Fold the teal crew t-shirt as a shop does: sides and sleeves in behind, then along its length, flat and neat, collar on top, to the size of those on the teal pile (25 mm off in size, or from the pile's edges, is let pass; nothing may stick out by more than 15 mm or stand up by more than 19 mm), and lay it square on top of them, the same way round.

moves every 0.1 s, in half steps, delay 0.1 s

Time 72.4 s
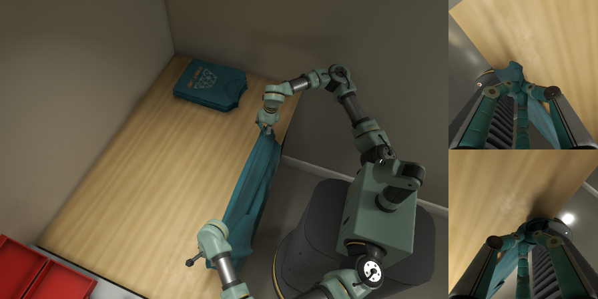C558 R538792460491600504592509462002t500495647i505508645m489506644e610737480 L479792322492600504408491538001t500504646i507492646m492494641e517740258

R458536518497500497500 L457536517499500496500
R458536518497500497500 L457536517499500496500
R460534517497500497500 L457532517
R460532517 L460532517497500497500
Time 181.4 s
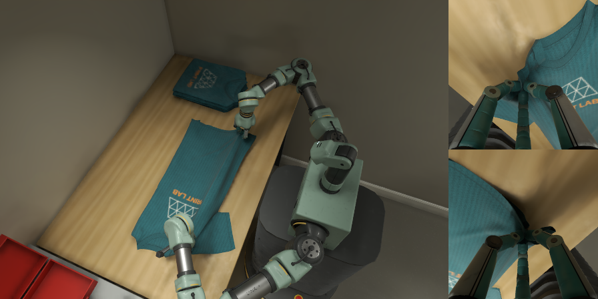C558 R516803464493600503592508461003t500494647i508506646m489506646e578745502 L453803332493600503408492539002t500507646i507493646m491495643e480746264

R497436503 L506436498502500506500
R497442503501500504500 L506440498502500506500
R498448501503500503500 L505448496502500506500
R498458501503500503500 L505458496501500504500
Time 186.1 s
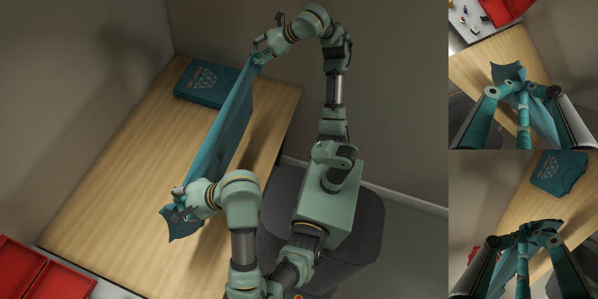C558 R524688463437573527567569471002t500494647i507507646m489506646e599694479 L467688328437573526433432529002t500507646i507493646m491495643e510696265

R509486498 L510486497
hold
hold
L502496499
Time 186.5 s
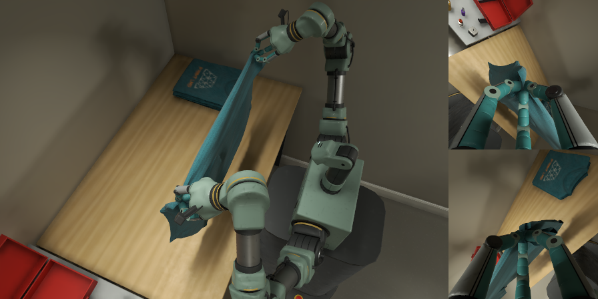C558 R525685462434570528565571472002t500494647i507507646m489506646e601694478 L468685328435571528435429528002t500507646i507493646m491495643e511695265

hold
hold
hold
hold
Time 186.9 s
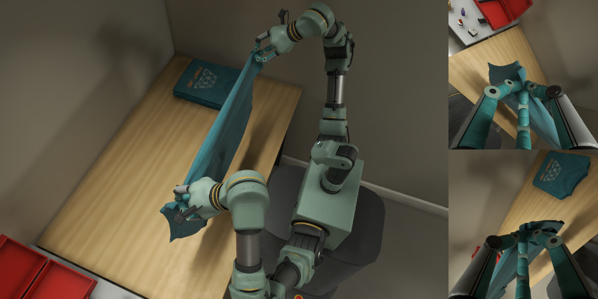C558 R525685463434570528565571472002t500494647i507507646m489506646e601694478 L468685328435571528435429528002t500507646i507493646m491495643e511695265

B499500500
B491499500
B478498500
B464496500
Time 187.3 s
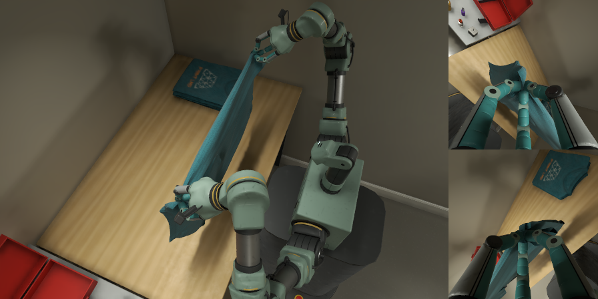C558 R525685462435571528565571472002t500494647i507507646m489506646e602694478 L468685328435571528435429528002t500507646i507493646m491495643e512695264

B452495500
B442494500
B438494500
R498498501 B438494501
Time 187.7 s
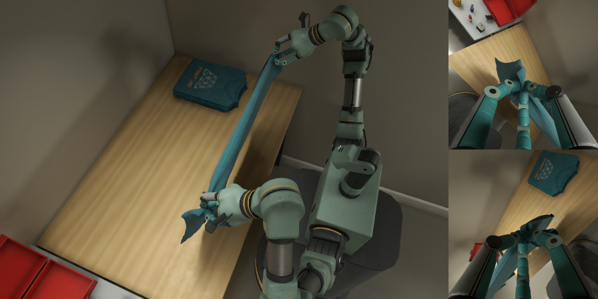C558 R545685457434570528565571472002t500494647i507507646m489506646e621694472 L488685322435570528435429527002t500507646i507493646m491495643e531695259

B443494501
B450495500
B462496500
B475498500
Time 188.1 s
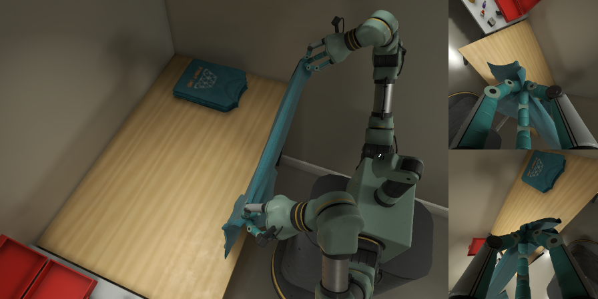C558 R568685450434570528565571473002t500494647i507507646m489506646e642694466 L511685315435570528435429527002t500507646i507493646m491495643e553695252

hold
hold
hold
hold
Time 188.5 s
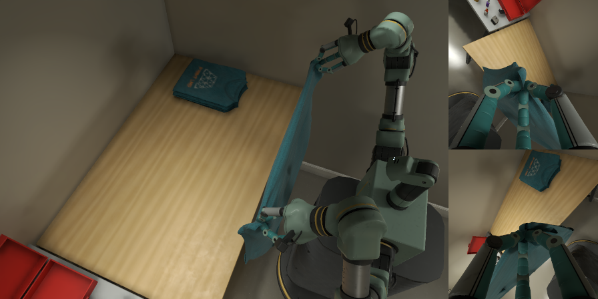C558 R574685448434570528564571473002t500494647i507507646m489506646e648694464 L517685313434570528435429527002t500507646i507493646m491495643e559695250

hold
hold
hold
hold
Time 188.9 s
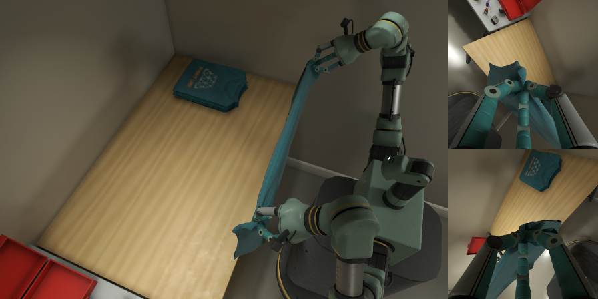C558 R573685448434570528565571473002t500494647i507507646m489506646e649694464 L516685313435571528435429527002t500507646i507493646m491495643e559695250

hold
hold
hold
hold
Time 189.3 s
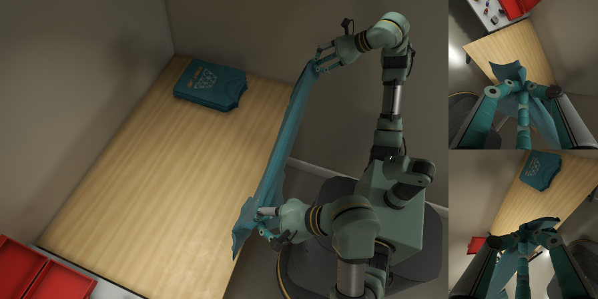C558 R573685448435570528565571472002t500494647i507507646m489506646e648694464 L516685313435571527435429527002t500507646i507493646m491495643e559695250

hold
hold
hold
R500498500 L500498500
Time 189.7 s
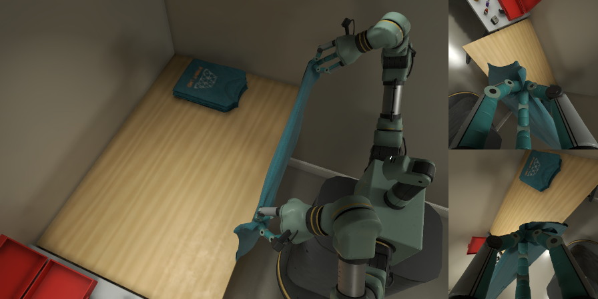C558 R573685448434570528565571473002t500494647i507507646m489506646e648694464 L516685313435571528435429527002t500507646i507493646m491495643e559695250

hold
hold
hold
hold
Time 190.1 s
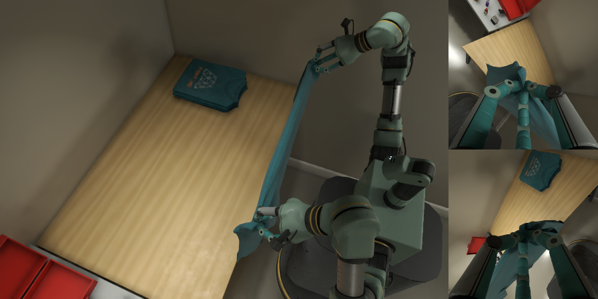C558 R573685448434570528565571473002t500494647i507507646m489506646e648694464 L516685313435571528435429527002t500507646i507493646m491495643e559695250

hold
hold
hold
hold
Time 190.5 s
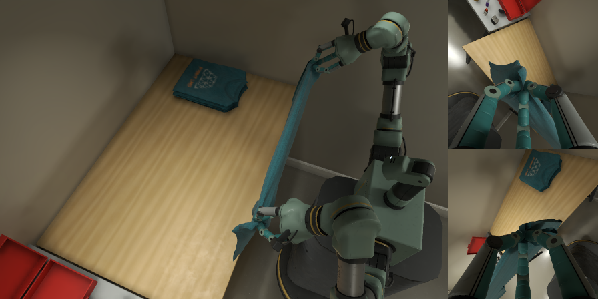C558 R573685448434570528565571473002t500494647i507507646m489506646e648694464 L516685313435571528435429527002t500507646i507493646m491495643e559695250

hold
hold
hold
hold
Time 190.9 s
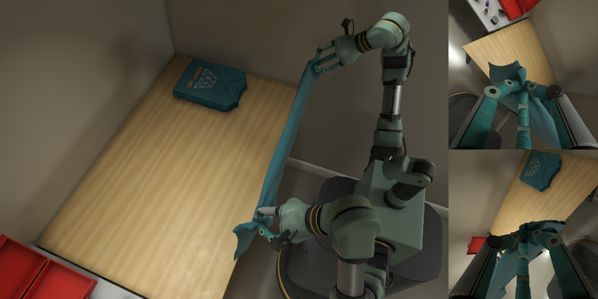C558 R573685448434570528565571473002t500494647i507507646m489506646e648694464 L516685313435571527435429527002t500507646i507493646m491495643e559695250

hold
hold
hold
hold
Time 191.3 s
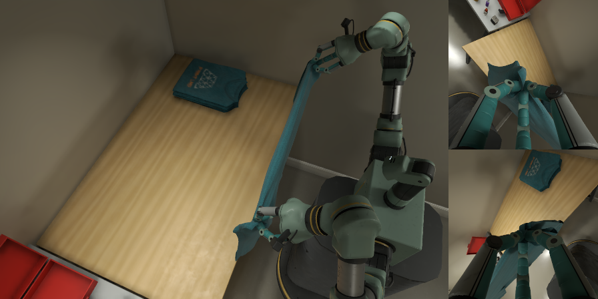C558 R573685448434570528565571473002t500494647i507507646m489506646e648694464 L516685313435571527435429527002t500507646i507493646m491495643e559695250

hold
hold
hold
hold
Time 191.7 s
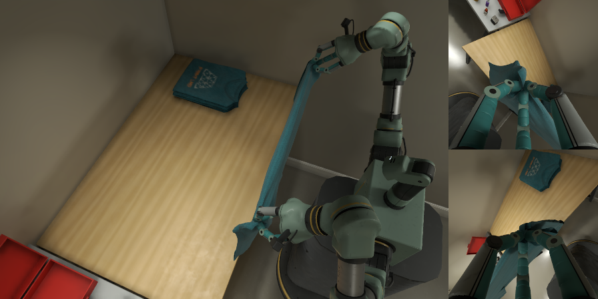C558 R573685448434570528565571473002t500494647i507507646m489506646e648694464 L516685313435571527435429527002t500507646i507493646m491495643e559695250

hold
hold
hold
hold
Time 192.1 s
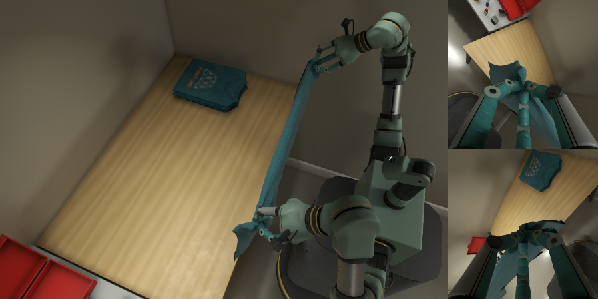C558 R573685448434570528565571473002t500494647i507507646m489506646e648694464 L516685313435571527435429527002t500507646i507493646m491495643e559695250

hold
hold
hold
hold
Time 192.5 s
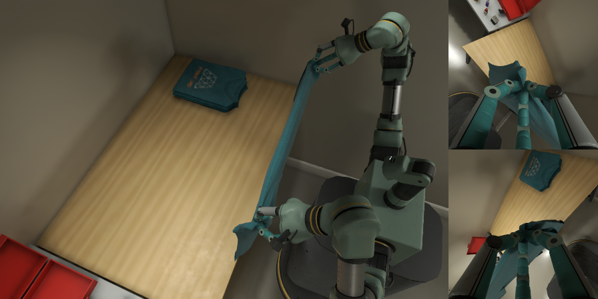C558 R573685448434570528565571473002t500494647i507507646m489506646e648694464 L516685313435571528435429527002t500507646i507493646m491495643e559695250

hold
hold
R504506499499500498500 L503506497499500498500
R504514499499500496500 L505514496499500496500
R506524498498500494500 L505524496498500494500
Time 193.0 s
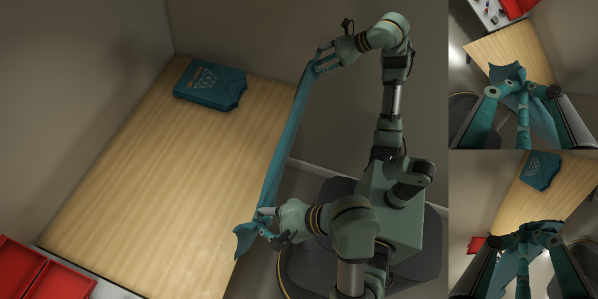C558 R573686448435571527565571472002t500494647i507507646m489506646e648694464 L516686313435571527435430528002t500507646i507493646m491495643e559695250

R506526498498500494500 L505526496498500494500
R506530498497500493500 L505530496497500493500
R507532499497500493500 L506532498497500493500
R507534499495500491500 L506534498495500491500
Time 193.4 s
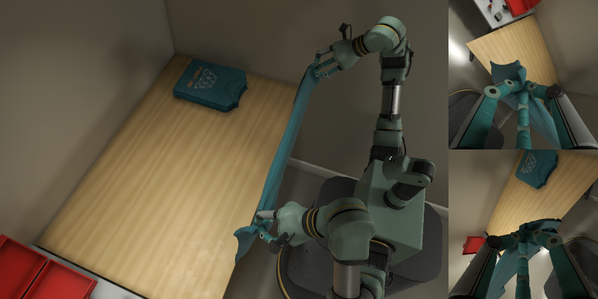C558 R573691448438574526568568471002t500494647i507507646m489506646e648695465 L517691313438574526432433529002t500507646i507493646m491495643e558697249

R507536499495500491500 L504536499495500491500
R506538498497500490500 L503540497495500491500
R506542498496500488500 L505542496497500490500
R506544498496500488500 L505544496496500488500
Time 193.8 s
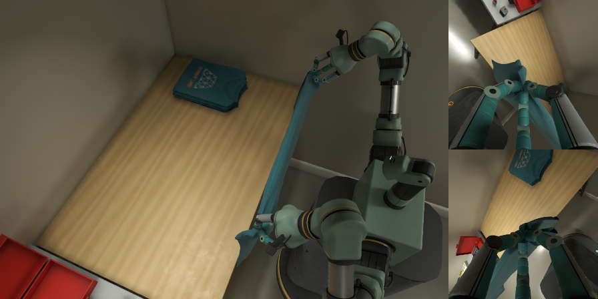C558 R574698447442578524572563470002t500494647i507507646m489506646e648698468 L517698313442578524428437530002t500507646i507493646m491495643e556699248

R504546499496500488500 L505544496496500488500
R504548499496500488500 L503548497496500488500
R504550499494500487500 L503550497496500488500
R502552499494500487500 L502552499496500488500
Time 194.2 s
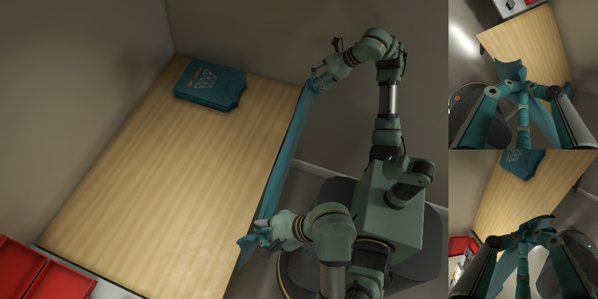C558 R575706447448582522576557468002t500494647i507507646m489506646e647701470 L518706312448582522424443532002t500507646i507493646m491495643e554703247

R502554499496500488500 L502554499494500487500
R500556500496500488500 L502556499494500487500
R501558502496500488500 L500558500493500488500
R501560502493500488500 L500560500494500489500
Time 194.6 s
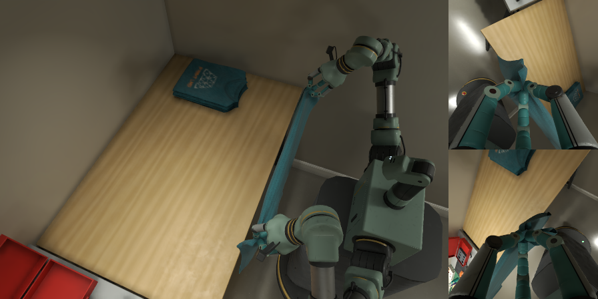C558 R575716447454587520580550467002t500494647i507507646m489506646e645704473 L518716312454587520420450533002t500507646i507493646m491495643e551707245

R501560502493502488500 L500562500496502488500
R498562501494502487500 L500562500494500487500
R498564501494500487500 L497562500494500487500
R498564501494500487500 L496564501494500487500
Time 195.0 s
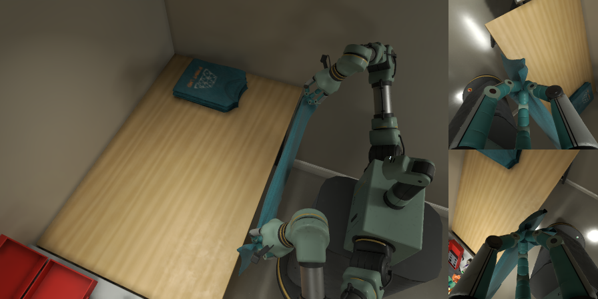C558 R574727447461590517583543464002t500494647i507507646m489506646e644709476 L517727312461590517417457535002t500507646i507493646m491495643e548711244

R497564503494500487500 L496566501494500487500
R497564503494500487500 L496564501494500487500
R494566502494500487500 L496564501494500487500
R494564502496500488500 L494564502496500488500
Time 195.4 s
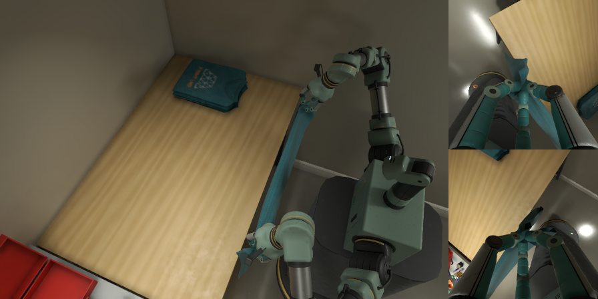C558 R574739448468594514586535463002t500494647i507507646m489506646e641714479 L516739313468594513414465536002t500507646i507493646m491495643e544716244

R493564503497500490500 L493564503496500488500
R488562507495500491500 L487564506495500491500
R484564508497500493500 L482562507497500493500
R478564510497500493500 L476562509497500493500
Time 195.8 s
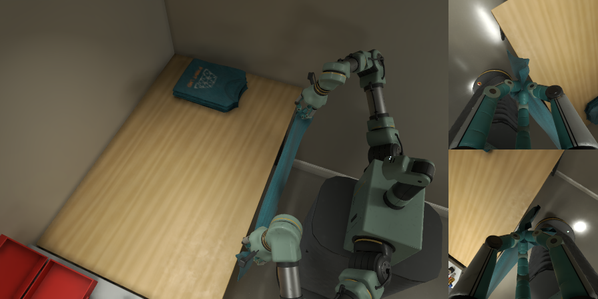C558 R572750448474596511588528463002t500494647i507507646m489506646e638720482 L515750314474596511412472537002t500507646i507493646m491495643e541722244

R473564511497500493500 L473562511497500493500
R469562515497500493500 L467562514497502493500
R464560516497500493500 L464562516498500494500
R461560519497500493500 L461560516498500494500
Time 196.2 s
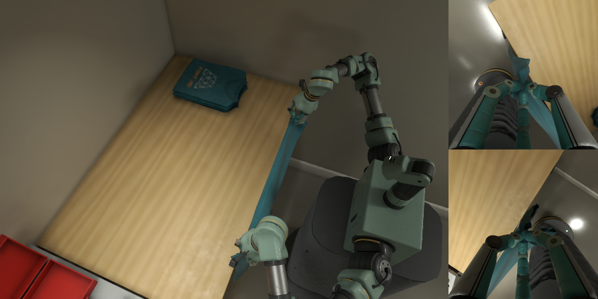C558 R567761450479597509590523462002t500494647i506507646m489506646e635725483 L510761316479597509410477538002t500507646i507493646m491495643e537727245

R458558518498500494500i469479470 L459558516498500494500
R458558518498500494500 L457558517497500493500
R458556518498500494500 L457556517497500493500
R458554518497500493500 L458554518497500493500
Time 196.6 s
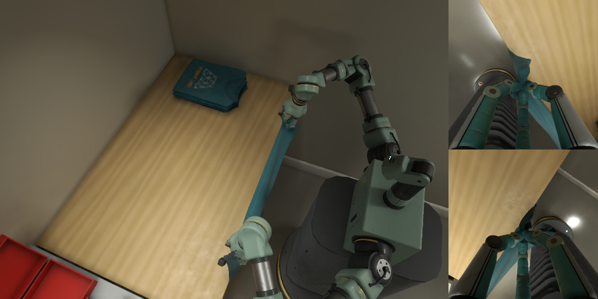C558 R560772453483598507591519462002t500494647i506507646m489506646e629730484 L503772319483598507409482538002t500507646i507493646m491495643e533731249

R458552518498500494500 L457552517498500494500
R460550520498500494500 L457550517498500494500
R460548517499500496500 L459548516
R461546519499500496500 L460546517497500497500
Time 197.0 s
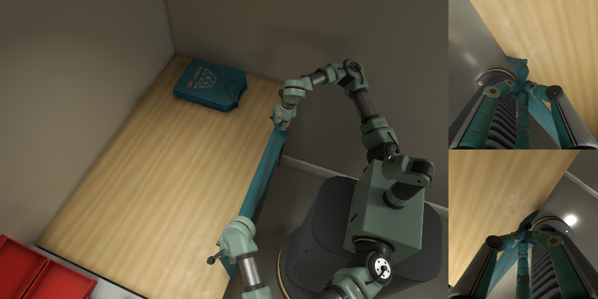C558 R553781456487599505591514462002t500494647i506507646m489506646e623733484 L496781322488599506409486538002t500507646i507493646m491495643e529735253

R460546517499500496500 L461546516497500497500
R461544519499500496500 L460544517496500495500
R458542518499500496500 L459542516
R458540518497500497500 L459540516499500496500
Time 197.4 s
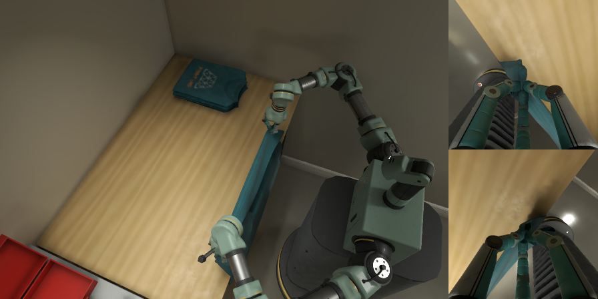C558 R546789459490599504592510462002t500494647i506507646m489506646e617737483 L489789325490599504408490539002t500507646i507493646m491495643e525739258

R458540518497500497500 L460540517499500496500
R461538519497500497500 L460538517499500496500
R461536519499502496500 L460536517497500497500
R463534517 L461534516497500497500
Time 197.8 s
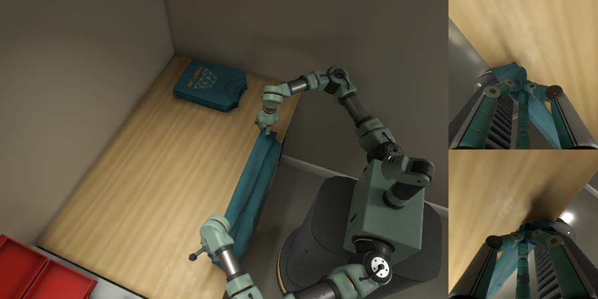C558 R538796462493600502592508461002t500494647i506507646m489506646e611740482 L481797328493600503408493539002t500507646i507493646m491495643e522742264

R463532517500500497500 L463532515
R463530517500500497500 L463530515499500498500
R464528516499500496500 L463528515499500498500
R463526515 L463528515497500497500
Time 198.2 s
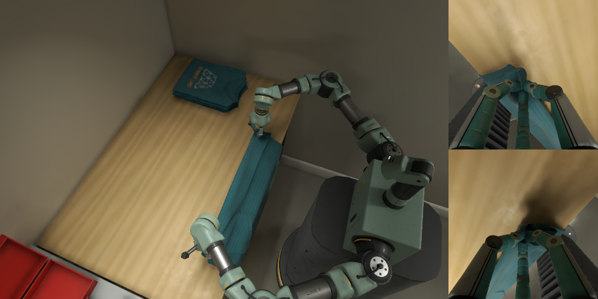C558 R532803465495600502592505461002t500494647i506507646m489506646e605743479 L475803331496600502408495539002t500507646i507493646m491495643e519745271

R466526515499500498500 L463526515
R466524515499500498500 L464524513499500498500
R469522515499500498500 L469520512499500498500
R470520514 L470520511
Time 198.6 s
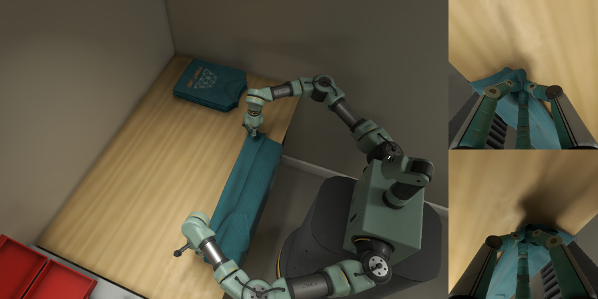C558 R525807468497600501592503461002t500494647i506507646m489506646e598746476 L468807333497600501408497539002t500507646i507493646m491495643e516747278

R472518513500500497500 L473518511499500498500
R473516511 L473516511499500498500
R475516510500500497500 L475514510
R479514509 L476514509499500498500
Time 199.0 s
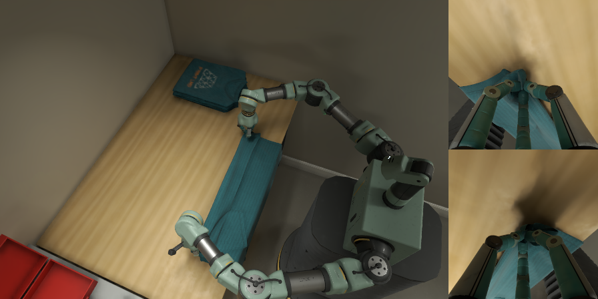C558 R520811470499600500592501461002t500494647i506507646m489506646e592748473 L463811335499600500408499539002t500507646i507493646m491495643e515749285

R482510509 L481512508
R489504506500500500500
hold
L502498499
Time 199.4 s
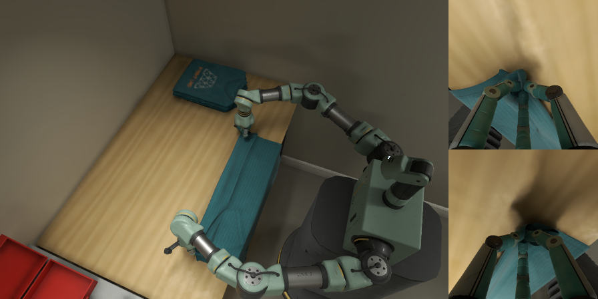C558 R517813472500600500592500461002t500494647i506507646m489506646e588750470 L460813337500600500408500539002t500507646i507493646m491495643e514751290

hold
hold
hold
hold
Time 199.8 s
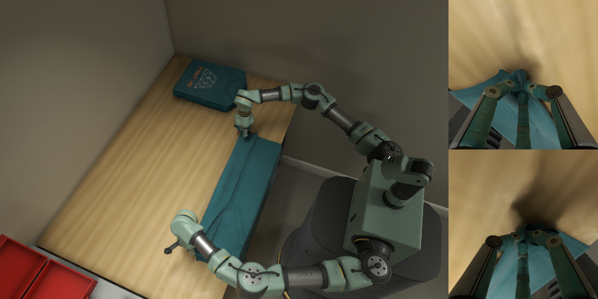C558 R517813472500600500592500461002t500494647i506507646m489506646e588750469 L460813337500600500408500539002t500507646i507493646m491495643e514751291

hold
hold
B504500500
B511500500
R500500500 B519500500
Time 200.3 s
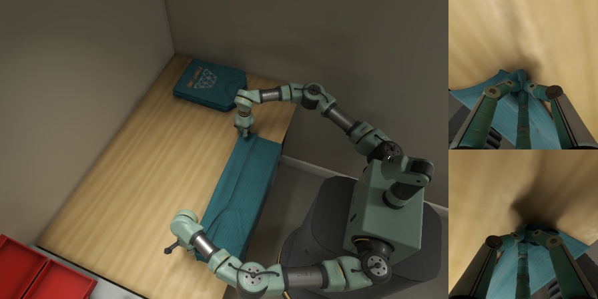C558 R517813472500600500592500461002t500494647i506507646m489506646e588750470 L460813337500600500408500539002t500507646i507493646m491495643e513751291

B527500500
B535500500
B541500500
B545500500
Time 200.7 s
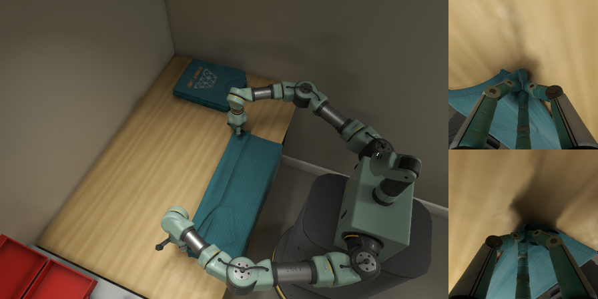C558 R507813476500600500592500461002t500494647i506507646m489506646e577750473 L450813341500600500408500539002t500507646i507493646m491495643e504751295

B549500500
B551500500
B551500500
B549500500
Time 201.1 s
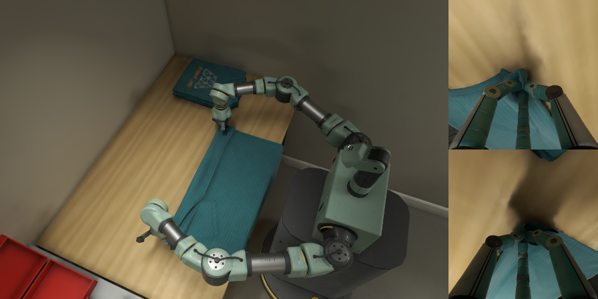C558 R488813483500600500592500461002t500494647i506507646m489506646e559750481 L431813349500600500408500539002t500507646i507493646m491495643e485751302

B546500500
B542500500
B537500500
B530500500
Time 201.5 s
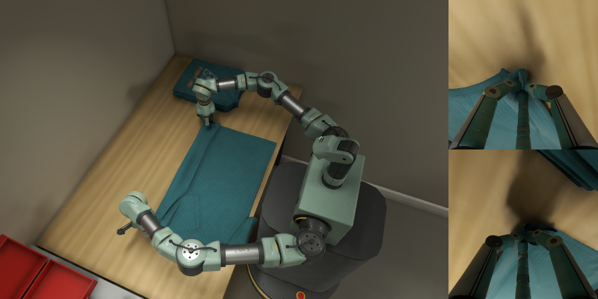C558 R470813491500600500592500461002t500494647i506507646m489506646e542750489 L413814356500600500408500539002t500507646i507493646m491495643e467751309

B522500500
B514500500
hold
hold
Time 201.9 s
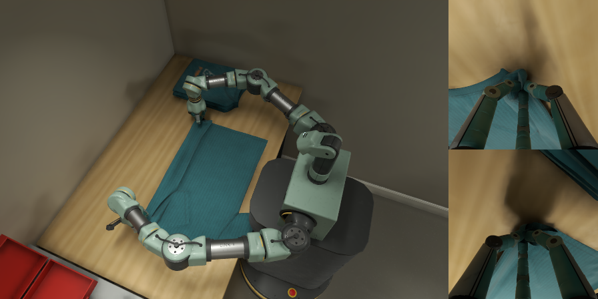C558 R461813495500600500592500461002t500494647i506507646m489506646e533749493 L404814360500600500408500539002t500507646i507493646m491495643e458751313

hold
hold
hold
hold
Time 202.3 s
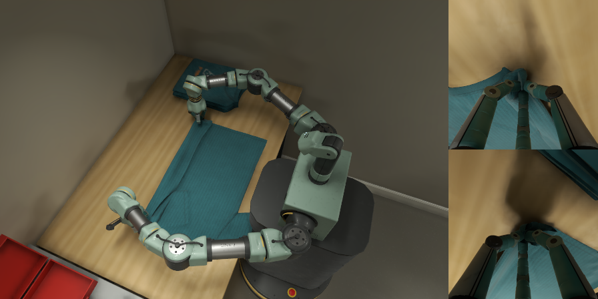C558 R461813494500600500592500461002t500494647i506507646m489506646e532750492 L404813360499600500408499539002t500507646i507493646m491495643e458751313

hold
hold
R504496499 L504496499
hold
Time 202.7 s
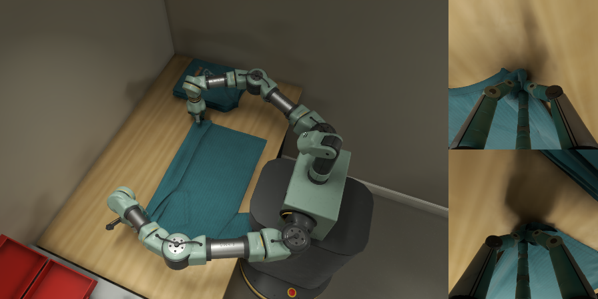C558 R461813495500600500592500461002t500494647i506507646m489506646e532750492 L404813360500600500408500539002t500507646i507493646m491495643e458751313

hold
hold
R502498499 L502498499
R494498502501500502500 L494498502501500502500
R484500505502500506500 L485498504502500506500
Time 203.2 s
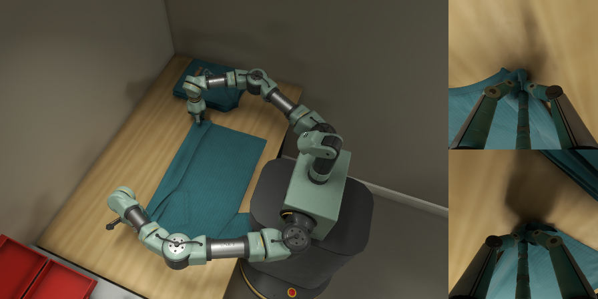C558 R461813495500600500592500461002t500494647i506507646m489506646e532750492 L404813360500600500408500539002t500507646i507493646m491495643e458751314

R475500510503500507500 L475500510503500507500
R467502514503500510500 L467502514503500510500
R464502516504500512500 L463504517504500512500
R461504519506500513500 L460504517506500513500
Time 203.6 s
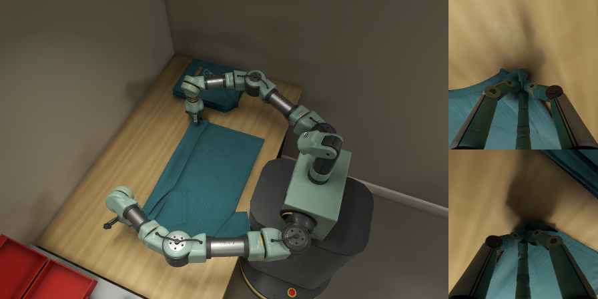C558 R457814496496600501592504461002t500494647i506507646m489506646e530751490 L400814362496600502408496539002t500507646i507493646m491495643e458752317

R461504516507500515500 L460504517506500513500
R461506516507500515500 L461504516507500515500
R463506515507500515500 L464506516505500516500
R464508513507500515500 L466508515505500516500
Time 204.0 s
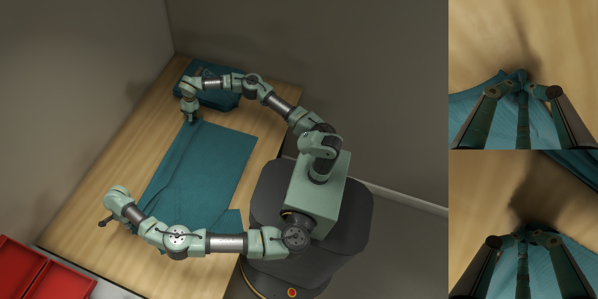C558 R449815499488599505591512461002t500494647i506507646m489506646e527753488 L392815365489599505408488538002t500507646i507493646m492495643e457754322

R469508512507500515500 L470508514505500516500
R473508511507500515500 L473508511507500515500
R479506509506500513500 L480508511506500513500
R482506507506500513500 L484506508504500512500
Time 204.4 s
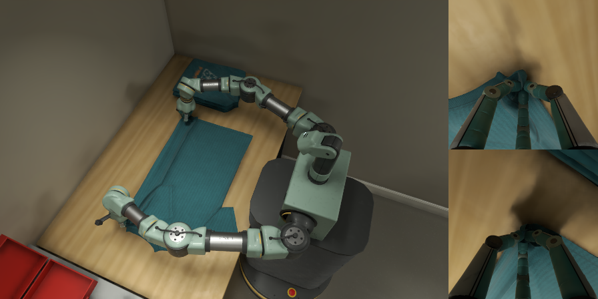C558 R443817502480598508590521462002t500494647i506507646m489506646e525755486 L386817368480598508410479538002t500507646i507493646m492495643e457756324

R487506503 L489504506504500512500
R491506502505500509500 L493504503
R496502501 L497502500502500506500
L500500500
